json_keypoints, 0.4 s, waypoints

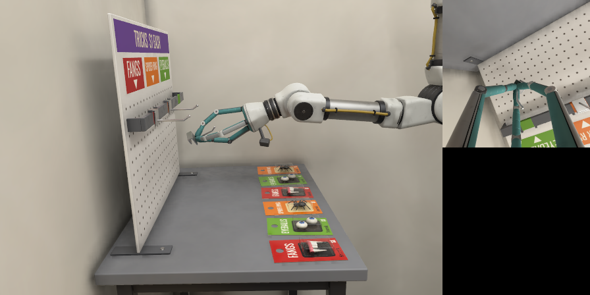R 584 -478 969, 87 -37 -34, 48 40 78, 0, tips 0 -5 199, 6 4 199, -6 3 199. Base. Camera 808 487 1192, -28 -93 -25, -95 30 -5
{"arm": {"points": [479.7, -434.2, 1009.5, 578.8, -482.5, 961.1, 588.3, -474.5, 976.7], "thumb": [0.0, -5.3, 199.2], "index": [5.9, 3.8, 199.2], "middle": [-5.7, 3.5, 199.3]}, "base": [0.0, 0.0, 0.000]}

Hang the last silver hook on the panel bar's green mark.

{"arm": {"points": [467.5, -453.0, 1037.5, 576.8, -497.7, 1013.7, 580.9, -493.4, 1032.8], "thumb": [0.0, -1.2, 197.7], "index": [-1.3, 0.1, 196.2], "middle": [1.8, -0.4, 196.5]}, "base": [0.0, 0.2, 0.000]}
